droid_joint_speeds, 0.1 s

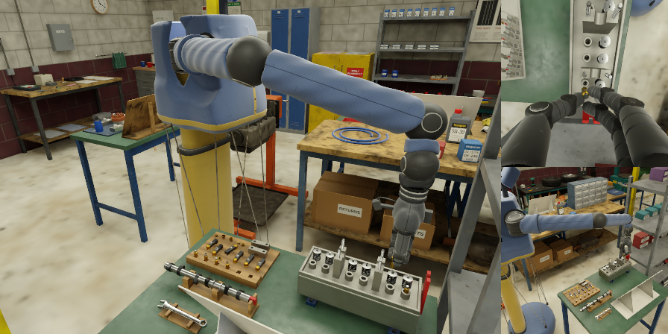R joints 95 27 -117 57 -72 16 20, 982 -345 202, -1 -1 -100, -20 98 0, 0, tips 0 -11 176, 15 14 179, -15 7 176. Torso joints 887. Camera 1125 -1098 763, -59 69 -41, 77 64 -2

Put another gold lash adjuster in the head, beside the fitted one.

[-0.18, -0.09, 0.00, -0.20, 0.11, -0.02, -0.06, 1.00, 0.000, 0.000, 0.000, 0.000, 0.000, 0.000, 0.000, 0.000, 0.000, 0.000]
